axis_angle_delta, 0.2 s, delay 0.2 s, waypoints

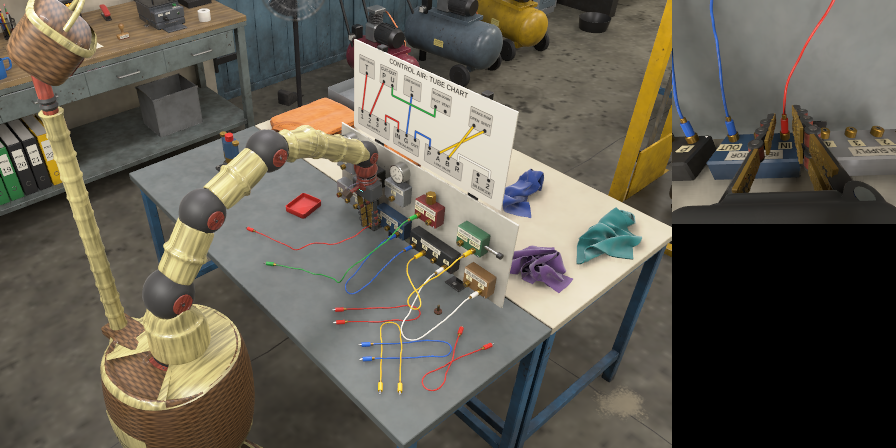R 786 -79 99, 10 -2 -99, 22 98 0, 26. Base. Camera -584 -1046 1394, 61 50 -61, 62 -78 -2

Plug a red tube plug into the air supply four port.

position: -2.4 0.5 1.5; rotation: -0.97 0.03 0.25 0.3
base: 0.0 0.0 0.0
